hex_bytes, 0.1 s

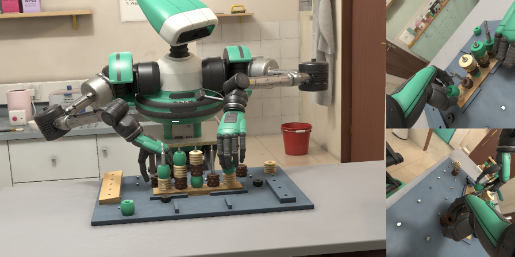R -123 445 1505, 0 100 0, 100 0 9, 44, tips 15 17 124, 21 76 126, 4 77 125, -12 77 122, -28 79 109. L 74 396 1449, 2 100 1, 25 -2 97, 29, tips 15 -25 124, 21 -68 126, 4 -69 125, -13 -63 122, -28 -65 109. Base. Camera 490, -1 20 98, 100 5 0

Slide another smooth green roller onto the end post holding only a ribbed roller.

7FC800805800800800A2F8008008008008008008008008008007EB800800800800800800800800800800B218018257FF7FB7D97FE8007E87FE8007F28008007F2800800800800
